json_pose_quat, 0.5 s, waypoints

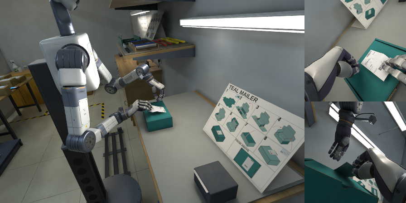R 392 -41 1031, 93 -9 -34, 34 -6 94, 0, tips 15 43 124, 21 53 125, 4 54 125, -12 47 120, -27 50 109. L 471 13 1044, -9 -9 -99, -87 49 4, 0, tips 15 -41 124, 21 -51 126, 4 -50 125, -12 -51 121, -27 -53 110. Base. Camera 223 -959 1540, 18 87 -45, 96 -26 -11
{"right": {"position": [0.392, -0.041, 1.031], "rotation": [0.419, 0.615, 0.542, 0.390], "gripper": 0.000, "thumb": [0.015, 0.043, 0.124], "index": [0.021, 0.053, 0.125], "middle": [0.004, 0.054, 0.125], "ring": [-0.012, 0.047, 0.120], "little": [-0.027, 0.050, 0.109]}, "left": {"position": [0.471, 0.013, 1.044], "rotation": [0.064, 0.505, -0.860, 0.016], "gripper": 0.000, "thumb": [0.015, -0.041, 0.124], "index": [0.021, -0.051, 0.126], "middle": [0.004, -0.050, 0.125], "ring": [-0.012, -0.051, 0.121], "little": [-0.027, -0.053, 0.110]}, "base": [0.000, 0.000, 0.000]}

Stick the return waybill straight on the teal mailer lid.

{"right": {"position": [0.387, -0.039, 1.019], "rotation": [0.429, 0.608, 0.535, 0.400], "thumb": [0.017, 0.058, 0.118], "index": [0.020, 0.041, 0.120], "middle": [0.004, 0.048, 0.122]}, "left": {"position": [0.471, 0.013, 1.043], "rotation": [0.067, 0.504, -0.861, 0.014], "thumb": [0.015, -0.044, 0.123], "index": [0.021, -0.048, 0.124], "middle": [0.004, -0.049, 0.125], "ring": [-0.012, -0.052, 0.121]}}
